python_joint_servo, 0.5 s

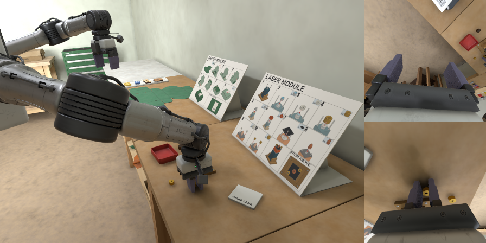R joints 55 91 -87 99 85 -58 -51, 338 -599 19, 0 0 -100, -87 50 0, 17. L joints 103 6 -85 94 103 -96 89, 441 -80 330, 0 0 -100, 0 -100 0, 94. Torso joints 358. Base. Camera -128 -963 495, 69 60 -40, 63 -77 -6
right.servo_j([0.956, 1.593, -1.513, 1.721, 1.490, -1.017, -0.896])
right.gripper.move(0.017)
left.servo_j([1.796, 0.104, -1.475, 1.636, 1.803, -1.672, 1.555])
left.gripper.move(0.094)
torso.move(0.358)
base.move(0.000, 0.000, 0.000)

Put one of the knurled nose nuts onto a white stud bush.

right.servo_j([0.988, 1.633, -1.460, 1.765, 1.507, -1.100, -0.925])
right.gripper.move(0.009)
